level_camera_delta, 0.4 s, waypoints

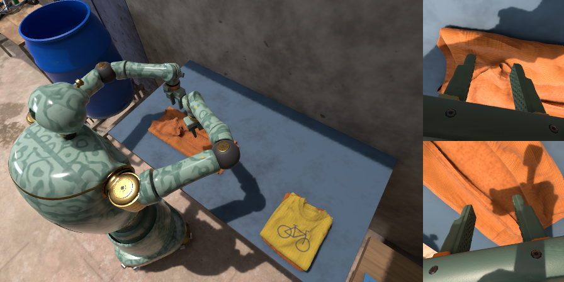R -122 905 606, 1 100 -1, 89 0 46, 47. L -252 930 802, -5 100 -7, 80 0 -60, 43. Base. Camera 1020, -7 85 52, 100 8 0

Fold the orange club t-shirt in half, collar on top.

R395498511500552501503 L479500515499500500503 B500500500
